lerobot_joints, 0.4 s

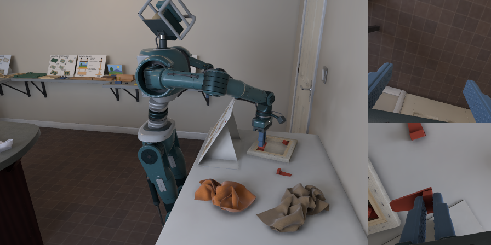R joints 95 35 -114 87 -85 69 75, 508 -185 128, 0 0 -100, -41 -91 0, 11. L joints 80 110 -106 79 -82 67 -33, 180 694 112, -1 0 -100, 0 100 0, 94. Torso joints 504. Base. Camera 383 -1326 649, -18 92 -35, 98 18 -3
{"right_j1.pos": 94.6, "right_j2.pos": 34.6, "right_j3.pos": -114.0, "right_j4.pos": 87.2, "right_j5.pos": -84.9, "right_j6.pos": 69.1, "right_j7.pos": 75.2, "right_grip.pos": 10, "left_j1.pos": 80.3, "left_j2.pos": 110.2, "left_j3.pos": -105.8, "left_j4.pos": 79.4, "left_j5.pos": -82.1, "left_j6.pos": 66.7, "left_j7.pos": -32.7, "left_grip.pos": 86, "t1.pos": 503.7, "forward.pos": 0.0, "left.pos": 0.0, "turn_left.pos": 0.0}

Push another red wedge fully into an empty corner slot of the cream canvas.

{"right_j1.pos": 94.6, "right_j2.pos": 34.7, "right_j3.pos": -114.0, "right_j4.pos": 87.3, "right_j5.pos": -85.0, "right_j6.pos": 69.0, "right_j7.pos": 75.3, "right_grip.pos": 0, "left_j1.pos": 80.3, "left_j2.pos": 110.1, "left_j3.pos": -105.8, "left_j4.pos": 79.4, "left_j5.pos": -82.1, "left_j6.pos": 66.8, "left_j7.pos": -32.6, "left_grip.pos": 86, "t1.pos": 503.7, "forward.pos": -2.0, "left.pos": 6.9, "turn_left.pos": 12.1}
